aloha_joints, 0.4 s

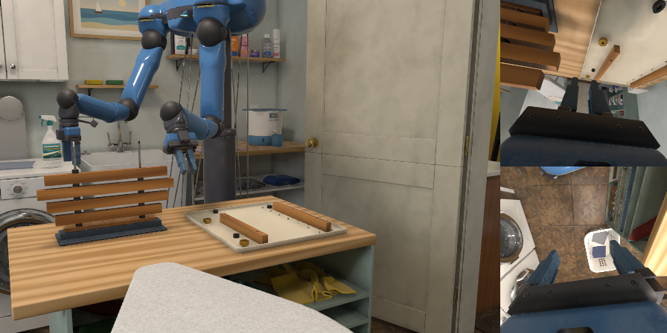R joints -22 28 77 0 -106 26, 561 -19 1002, 0 0 -100, 7 100 0, 94. L joints 28 -4 113 -30 -81 46, 401 508 1014, 15 63 -76, -97 24 0, 23. Torso joints 815. Base. Camera 1192 1666 1245, -66 -73 -16, -74 67 0
[0.485, -0.067, 1.971, -0.517, -1.412, 0.801, 0.24, -0.387, 0.494, 1.345, 0.002, -1.841, 0.458, 1.00, 0.815, 0.000, 0.000, 0.000]

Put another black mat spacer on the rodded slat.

[0.707, 0.038, 1.739, -0.456, -1.210, 0.713, 0.24, -0.388, 0.494, 1.345, 0.001, -1.841, 0.458, 1.00, 0.815, 0.000, 0.000, 0.000]
